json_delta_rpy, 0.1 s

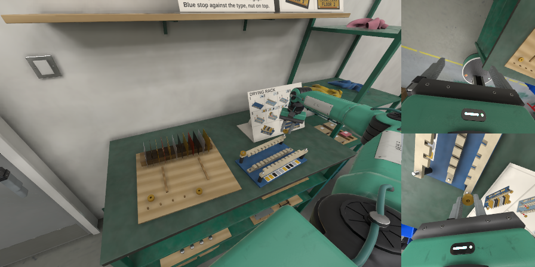R 459 -808 109, 0 1 -100, 85 52 0, 27. L 553 287 264, 0 0 -100, 0 -100 0, 110. Base. Head -32 38. Camera 128 -47 627, 67 -41 -62, -53 -85 0

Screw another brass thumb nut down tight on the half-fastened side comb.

{"right": {"position": {"x": 0.0, "y": 0.0, "z": -2.0}, "grip": 0.14}}
